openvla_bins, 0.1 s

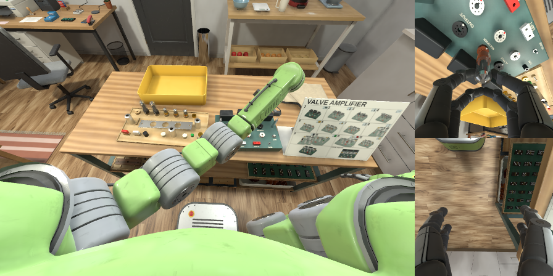R 599 225 552, 0 52 86, 1 -86 52, 126, tips 18 -74 147, 18 74 147, -18 74 147, -18 -74 147. L 204 -124 682, -24 28 93, -71 60 -36, 21, tips 18 17 146, 18 -20 146, -18 -5 141, -18 5 141. Base. Camera 1459, 0 -52 -86

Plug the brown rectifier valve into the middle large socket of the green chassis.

128 128 128 128 128 128 255 128 128 128 128 128 128 128 128 128 128 128 128 128 129 131 129 129 128 13 128 128 128 128 128 128 128 128 128 128 128 128 128 128 128
